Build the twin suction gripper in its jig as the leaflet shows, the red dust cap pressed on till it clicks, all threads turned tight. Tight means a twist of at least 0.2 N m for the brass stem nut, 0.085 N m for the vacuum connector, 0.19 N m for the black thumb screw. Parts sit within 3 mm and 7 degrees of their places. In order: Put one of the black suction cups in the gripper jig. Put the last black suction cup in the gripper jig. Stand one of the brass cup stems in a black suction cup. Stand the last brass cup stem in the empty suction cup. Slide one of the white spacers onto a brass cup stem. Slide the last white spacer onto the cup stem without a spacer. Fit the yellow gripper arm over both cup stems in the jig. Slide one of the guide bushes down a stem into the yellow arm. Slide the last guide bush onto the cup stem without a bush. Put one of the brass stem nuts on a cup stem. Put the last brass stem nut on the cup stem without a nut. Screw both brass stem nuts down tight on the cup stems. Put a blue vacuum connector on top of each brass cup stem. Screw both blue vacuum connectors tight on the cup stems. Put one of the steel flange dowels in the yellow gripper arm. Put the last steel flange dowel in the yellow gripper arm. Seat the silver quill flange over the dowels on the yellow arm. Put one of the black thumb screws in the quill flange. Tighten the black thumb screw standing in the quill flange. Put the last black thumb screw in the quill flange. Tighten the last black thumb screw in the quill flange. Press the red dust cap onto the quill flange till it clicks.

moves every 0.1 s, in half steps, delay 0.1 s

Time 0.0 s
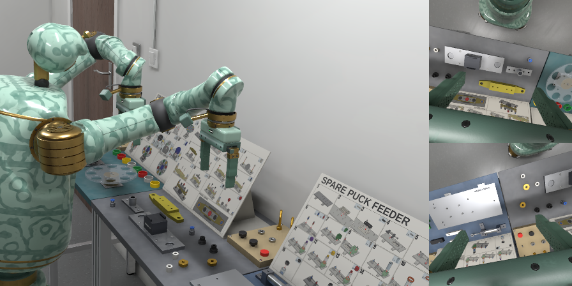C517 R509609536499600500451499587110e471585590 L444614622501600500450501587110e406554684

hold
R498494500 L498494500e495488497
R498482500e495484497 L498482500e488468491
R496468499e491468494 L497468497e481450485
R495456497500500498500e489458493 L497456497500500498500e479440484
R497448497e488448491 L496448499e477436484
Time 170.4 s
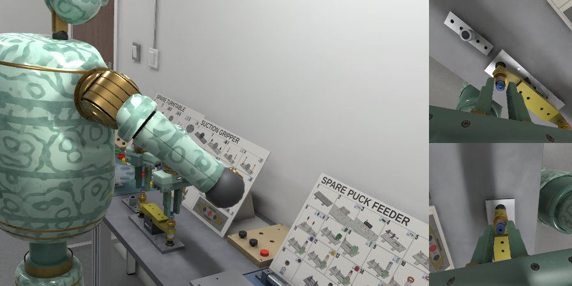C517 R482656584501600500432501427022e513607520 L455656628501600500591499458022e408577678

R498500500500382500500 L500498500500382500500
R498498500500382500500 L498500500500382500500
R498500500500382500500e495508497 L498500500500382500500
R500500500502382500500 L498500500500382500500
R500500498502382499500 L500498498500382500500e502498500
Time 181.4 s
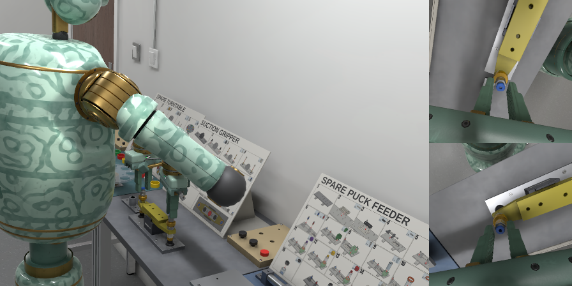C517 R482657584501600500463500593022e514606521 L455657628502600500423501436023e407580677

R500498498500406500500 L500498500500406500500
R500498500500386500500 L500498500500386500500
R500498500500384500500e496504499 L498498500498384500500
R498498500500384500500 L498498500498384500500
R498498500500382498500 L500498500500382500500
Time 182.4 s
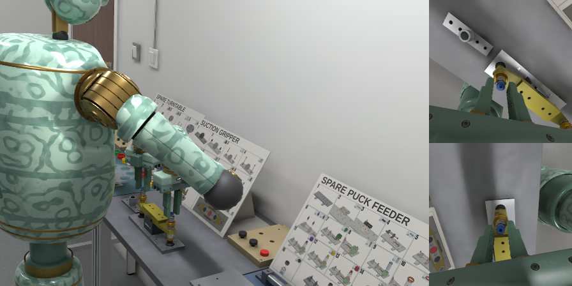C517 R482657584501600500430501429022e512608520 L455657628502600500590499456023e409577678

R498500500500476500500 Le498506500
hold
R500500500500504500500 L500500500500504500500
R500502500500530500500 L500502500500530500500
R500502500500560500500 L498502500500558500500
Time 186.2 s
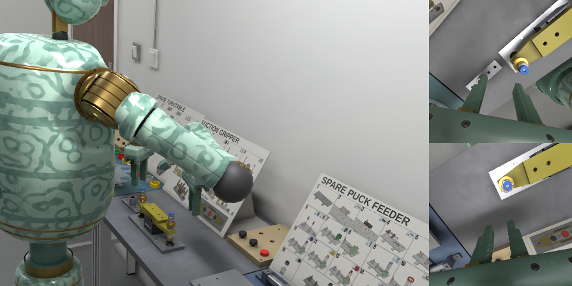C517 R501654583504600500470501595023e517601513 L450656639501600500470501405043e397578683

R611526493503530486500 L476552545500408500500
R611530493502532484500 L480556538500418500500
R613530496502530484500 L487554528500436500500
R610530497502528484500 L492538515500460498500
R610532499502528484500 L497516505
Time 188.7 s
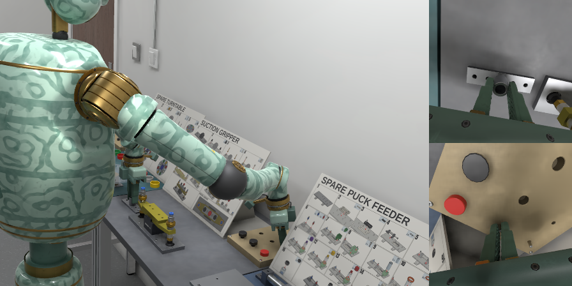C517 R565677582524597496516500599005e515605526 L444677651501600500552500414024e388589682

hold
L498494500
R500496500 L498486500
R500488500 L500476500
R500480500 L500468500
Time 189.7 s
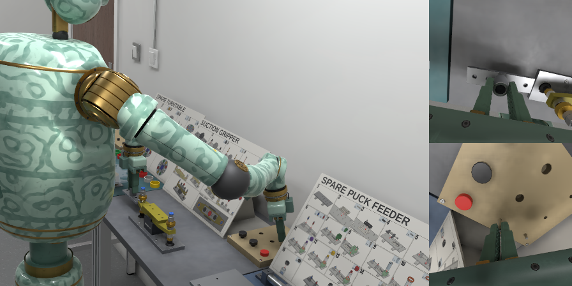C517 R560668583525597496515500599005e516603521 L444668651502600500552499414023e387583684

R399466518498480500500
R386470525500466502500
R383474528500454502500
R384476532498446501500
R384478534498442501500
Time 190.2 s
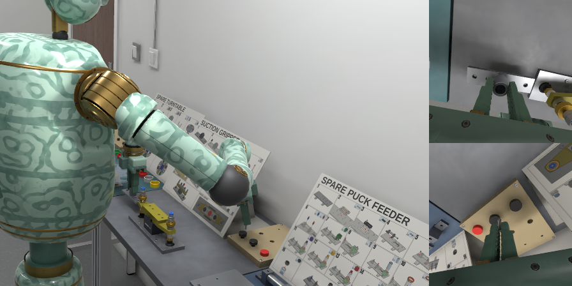C517 R531660590525597504481500598005e515604516 L444668651502600500552499414023e387583684

R383480536500438502500
R381484536500436502500
R381486536500438500500
R381486538500440500500
R381488538500446502500
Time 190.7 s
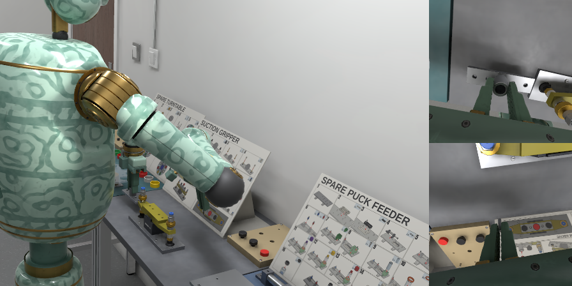C517 R503656599520597516435501576005e513607521 L444668651502600500552499414023e387583684

R383492536500452502500
R383496536500462500500
R390502534500476500500
R413512527500488500500
R439520520
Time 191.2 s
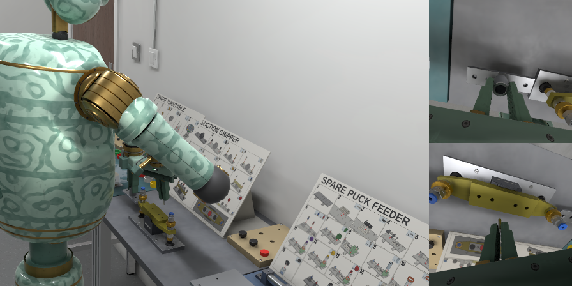C517 R473656610513597521413501549005e506613538 L444668651502600500552499414023e387583684

R469514509
R489504501
hold
hold
R500504498
R499508498
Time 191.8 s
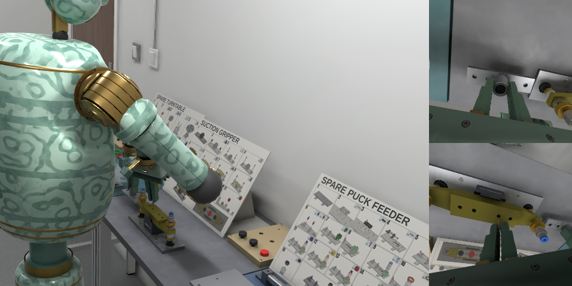C517 R467658611513597521413501549005e502616543 L444668651502600500552499414023e387583684

R499508498
R500508498
R500510498
R500510498
R500508500
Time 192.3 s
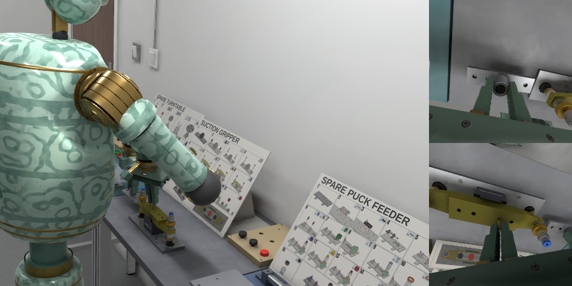C517 R467661611513597521413501549005e501616542 L444668651502600500552499414023e387583684

R500504500
hold
hold
R500502500
R500506500
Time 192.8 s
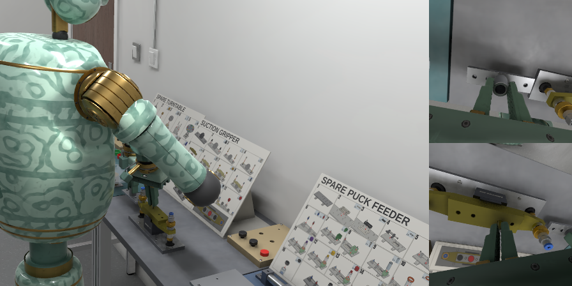C517 R467662611513597521413501549005e501617541 L444668651502600500552499414023e387583684

hold
R500500500500500500513
hold
hold
hold
hold
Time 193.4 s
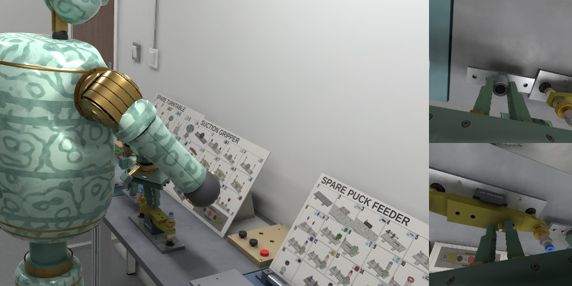C517 R467662611513597521413501549018e501617541 L444668651502600500552499414023e387583684

hold
R498498500
R498492500
R502482499
R520470495
R544462490500502500504
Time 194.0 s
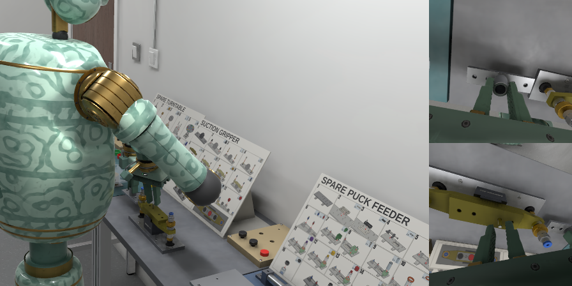C517 R467660611513597521413501548018e501616542 L444668651502600500552499414023e387583684

R574470484502506500500
R601484478502514499500
R614496475505526497500
R617502476508538494500
R619508477508546492500
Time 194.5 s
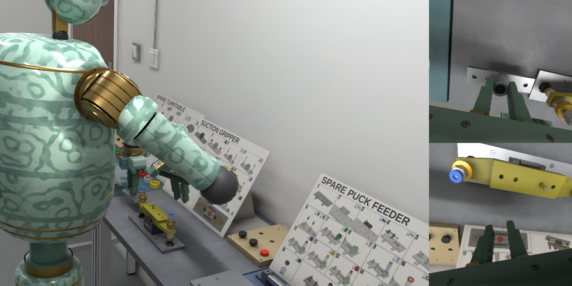C517 R492654606518596522421501561022e510610531 L444668651502600500552499414023e387583684

R619514477509550490500
R619516477509552488500
R619516477507554487500
R617518476505556487500
R617520476506556485500
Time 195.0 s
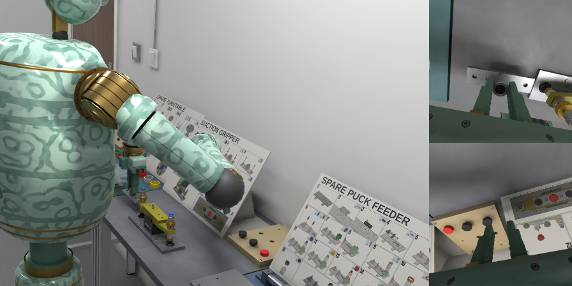C517 R527659598538591514463501593022e513607519 L444668651502600500552499414023e387583684

R617522476504554484500
R616524476502552486500e503498521
R615526480502546486500e504496532
R614526482501540488500e502496540
R609528486500530492500e501492546
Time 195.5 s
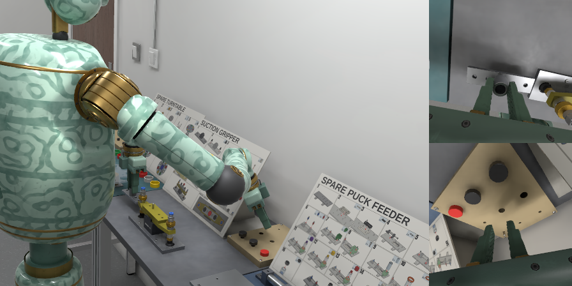C517 R559666592551586495508501600022e514607526 L444668651502600500552499414023e387584684

R601528493500518494500e501488552
R582526500e499488551
R560522507e496488548
R533512506
hold
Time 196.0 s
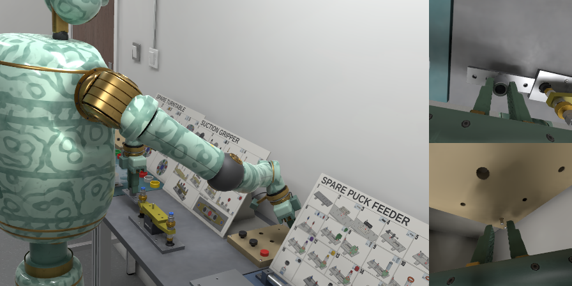C517 R578672591552585490517501599022e513604537 L444668651502600500552499414023e387584684

hold
hold
hold
hold
R504512499
R511522499
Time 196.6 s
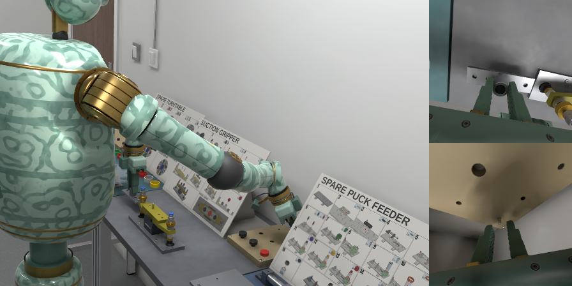C517 R579673591552585491516501599022e513604539 L444668651502600500552499414023e387584684

R508518500
R501508502
hold
R499500498502500500478
hold
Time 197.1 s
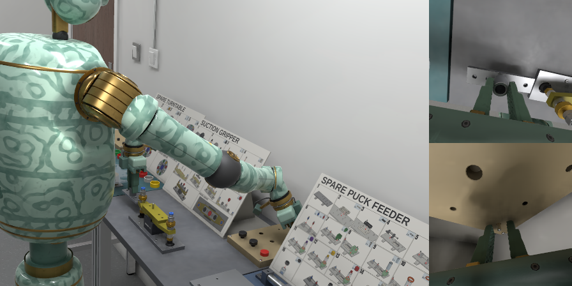C517 R580676591552585491516501599022e512604542 L444668651502600500552499414023e387584684

hold
hold
R500498500
R500490500
R500480500
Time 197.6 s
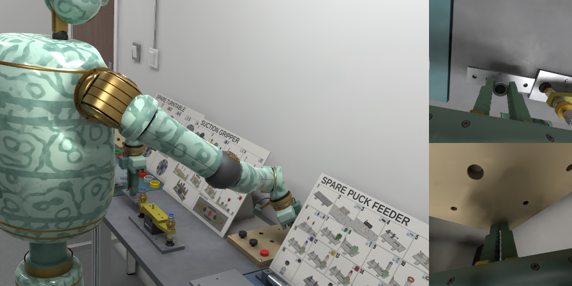C517 R580676591552585491516500599005e512604541 L444668651502600500552499414023e387584684

R500476500
R494476499
R470474495
R441472489
R409470491498490500500
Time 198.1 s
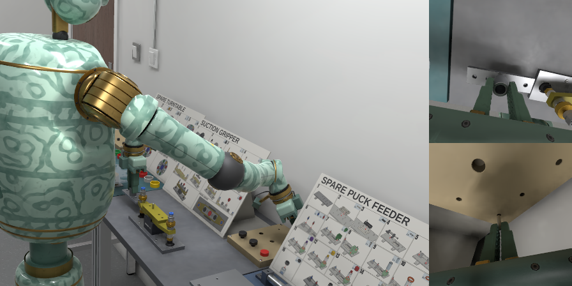C517 R578670591552585492516500599005e514604536 L444668651502600500552499414023e387584684

R391470497498476500500e501510430
R381472505500460500500
R378476510500448502500
R375478512498440501500
R375478514498434500500
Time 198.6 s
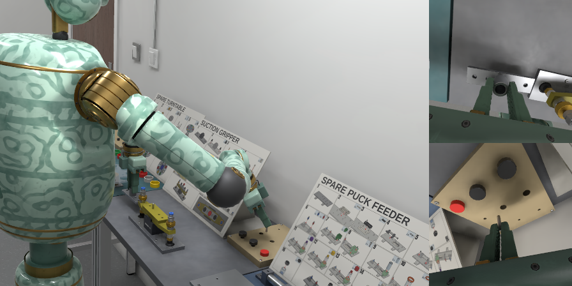C517 R550662592554584506488500599005e514606517 L444668651502600500552499414023e387584684

R372480517500430500500
R370482516500428502500e504488470
R368482516500428502500
R368484516500430502500
R367486518500434500500
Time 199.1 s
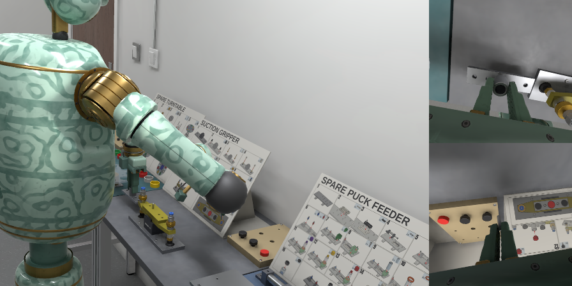C517 R516657596540584536432501573005e514605508 L444668651502600500552499414023e387584684

R368488516500442500500
R370494514500456502500
R379500515500472502500e478536544
R402508512500486500500
R432516507
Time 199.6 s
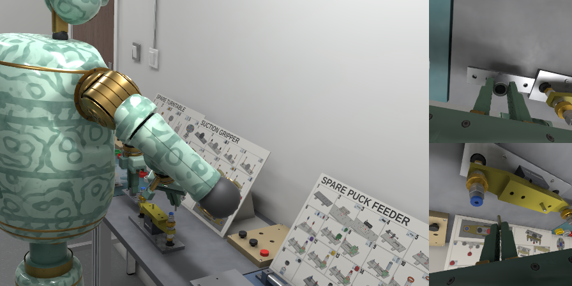C517 R482655601520585549406501535005e510611514 L444668651502600500552499414023e387584684

R464514503
hold
hold
hold
hold
R500502500
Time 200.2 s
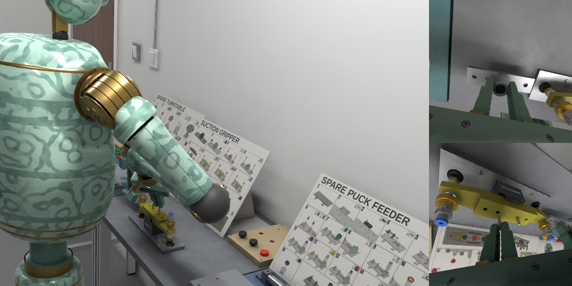C517 R472658602519585550406502533005e506616518 L444668651502600500552499414023e387583684

R500508498
R499510498
R499508498
R500508500
R500510500
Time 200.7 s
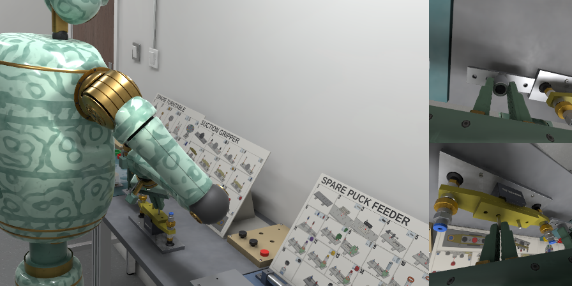C517 R472659602519585550406502533005e505616517 L444668651502600500552499414023e387583684

R500508500
hold
hold
R500502500
R500506500
hold
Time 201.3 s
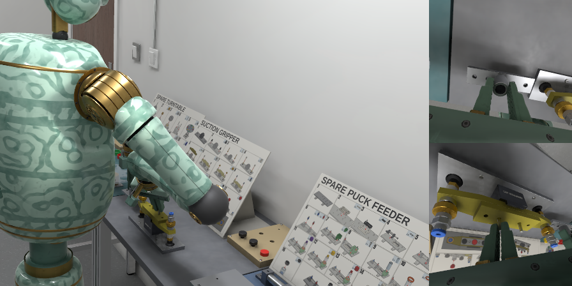C517 R473661602519585550406502533005e505617517 L444668651502600500552499414023e387583684

R498500500500498500513 L500494500
L500470498
L503440497
R500500500 L505414487
R500498500 L510400476
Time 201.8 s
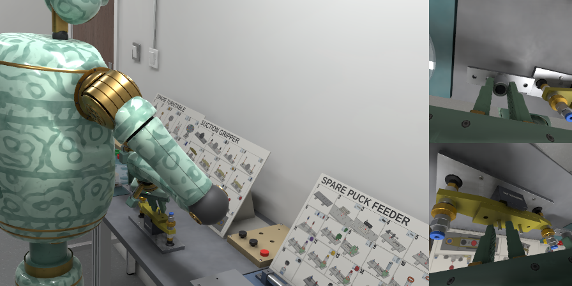C517 R472662602518585550405502532018e505617517 L445660650502600500552499414023e386577686

R500492500 L523400458500502502500
R502482499 L534414439500504502500
R515468498 L544444418
R532458496500498500524 L551476404500504502500
R560470492491486502500 L554506400500504500500
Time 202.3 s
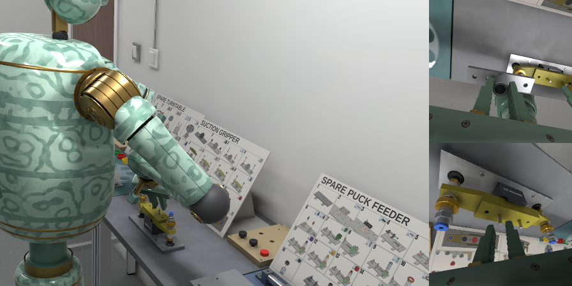C517 R474658602519585550405502532018e506615517 L451640637502600500550499414023e399567684

R586488487481472503500 L554526402
R599506486472458505500 L550542410500502498500
R603516485466448504500 L544550416
R603524485465444501500 L535550437499502498500
R602528487464442497500 L524542455
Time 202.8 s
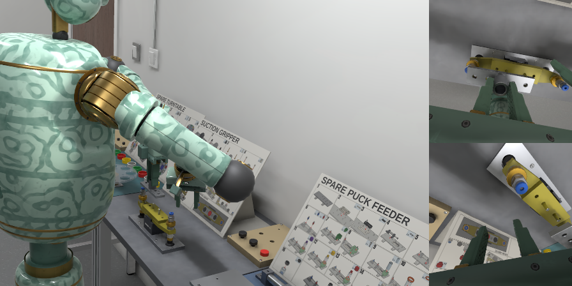C517 R496656598503593535400502503042e518598512 L465647612501600501548500412023e423573667

R602530489463442493500 L510524478
R601534491466446489500 L501508494
R598536496474456489500
R593538501482468489500
R575534507489482493500
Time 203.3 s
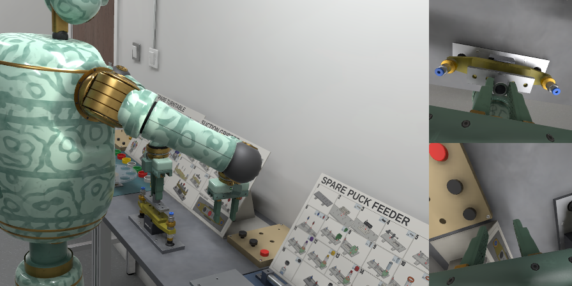C517 R523665596498600505411500455042e522592524 L468653606502600500548499412023e427578662

R553526511
R527514509
hold
hold
R499500498
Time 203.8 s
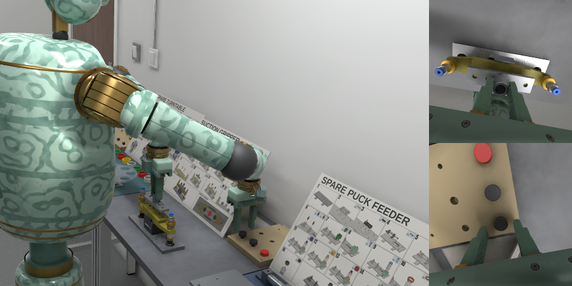C517 R535670597500600500414500448042e520594530 L468653606502600500548499412023e427578662

hold
hold
R498512501 L500502500
R498522501 L500504500
R498520501 L498506500
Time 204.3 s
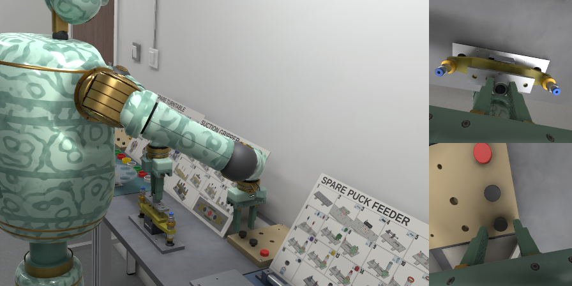C517 R535672597500600500414500448042e520595531 L468653606502600500548499412023e427578662

R500510500502500500476 L498508500
L500510500
L500510500
hold
R498498500
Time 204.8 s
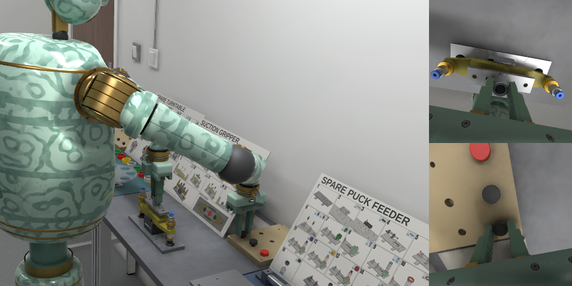C517 R535675597500600500414500448024e519596531 L468656606502600500548499412023e426580662

R498490500
R500480500500500498490
R500476500
R497474497
R489470493
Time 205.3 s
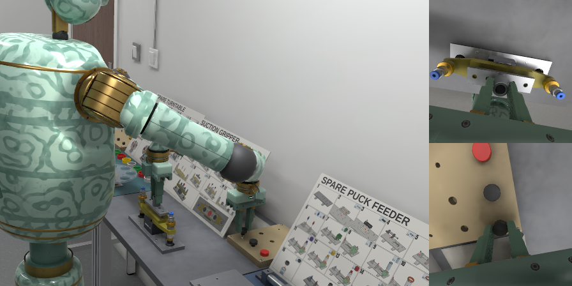C517 R535671597501600501414501448024e520595530 L468656606502600500548499412023e426580662

R480466489
R477462484498500501500
R477464486
R486478490
R495494497
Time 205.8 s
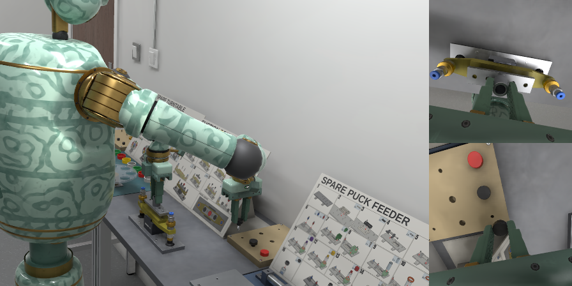C517 R531662594501600500414501448024e522591525 L468656606502600500548499412023e426580662

R498500500
hold
L499500498
L499508498
L500514500
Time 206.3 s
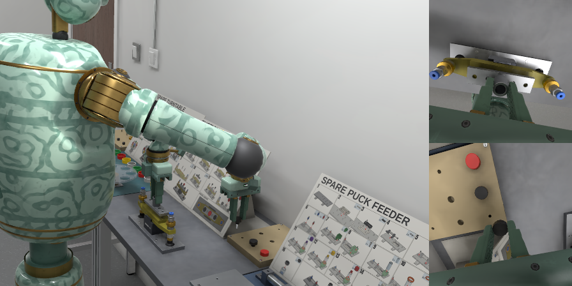C517 R530661594500600500414500448024e522590525 L468657606502600500548499412023e426580662

L500514500
L500508500
hold
L498500500500500500512
hold
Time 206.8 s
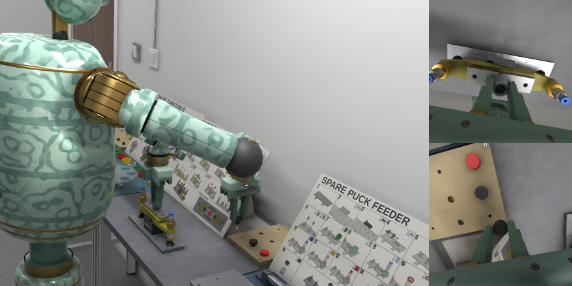C517 R530662594500600500414500448024e522590525 L469659606502600500548499412023e426582661

hold
hold
R494496499500496500500
R469486498500474500500
R443476498500448500500 L500496500
R420472505500420500500 L498486500
